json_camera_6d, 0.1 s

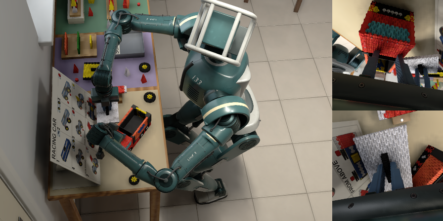R -254 -13 1874, -3 53 85, 99 -8 8, 13. L -194 95 1786, 28 3 96, -85 -46 26, 34. Base. Camera 1673, 3 -53 -85
{"right": {"position": [-0.254, -0.013, 1.874], "rotation": [-0.112, -0.845, 0.523, 0.993, -0.079, 0.085], "gripper": 0.013}, "left": {"position": [-0.194, 0.095, 1.786], "rotation": [-0.452, 0.886, 0.102, -0.847, -0.462, 0.264], "gripper": 0.034}, "base": [0.000, 0.000, 0.000]}

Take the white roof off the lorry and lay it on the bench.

{"right": {"position": [-0.255, 0.005, 1.904], "rotation": [-0.111, -0.844, 0.525, 0.993, -0.078, 0.085], "gripper": 0.009}, "left": {"position": [-0.193, 0.099, 1.791], "rotation": [-0.448, 0.889, 0.096, -0.847, -0.456, 0.272], "gripper": 0.034}, "base": [0.000, 0.000, 0.000]}
